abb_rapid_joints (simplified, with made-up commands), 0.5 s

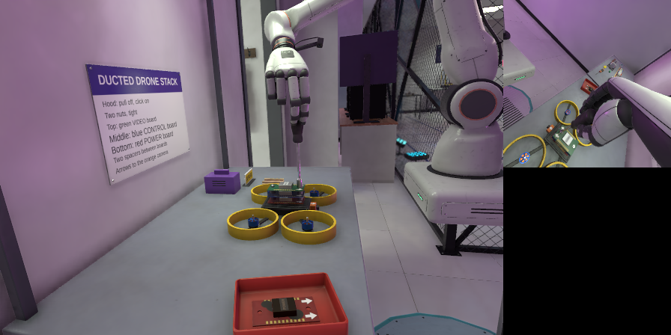R joints 7 8 101 1 106 -152, 493 69 1142, 0 1 -100, -26 97 1, 25, tips 21 42 176, 34 87 178, 9 89 178, -14 57 90, -30 57 81. Torso joints 562. Base. Camera 383 887 1215, 28 -93 -25, -96 -27 -8
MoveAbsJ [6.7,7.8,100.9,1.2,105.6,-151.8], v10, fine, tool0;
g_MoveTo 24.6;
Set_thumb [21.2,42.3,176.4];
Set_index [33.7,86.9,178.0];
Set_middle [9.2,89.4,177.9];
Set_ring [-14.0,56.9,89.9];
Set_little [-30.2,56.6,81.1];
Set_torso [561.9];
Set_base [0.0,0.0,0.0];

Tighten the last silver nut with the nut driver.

MoveAbsJ [8.3,-11.0,120.9,21.5,67.3,-99.3], v200, fine, tool0;
g_MoveTo 8.9;
Set_thumb [23.2,58.3,172.3];
Set_index [32.7,79.3,176.1];
Set_middle [8.2,81.9,174.9];
Set_ring [-13.9,58.4,82.2];
Set_little [-30.0,58.6,75.0];
Set_base [0.1,-0.2,0.0];
